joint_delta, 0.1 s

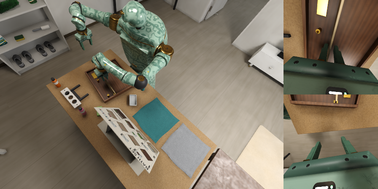R joints 120 71 -77 131 158 -132 21, 400 -292 961, 1 1 -100, 100 1 1, 66. L joints 108 8 -85 93 131 -117 19, 490 -26 872, -1 0 -100, -96 27 1, 20. Torso joints 172. Base. Camera 823 487 1745, -42 -22 -88, -62 78 10

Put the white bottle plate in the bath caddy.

R500499500500500500501500 L543527504526551490514500 B500500500
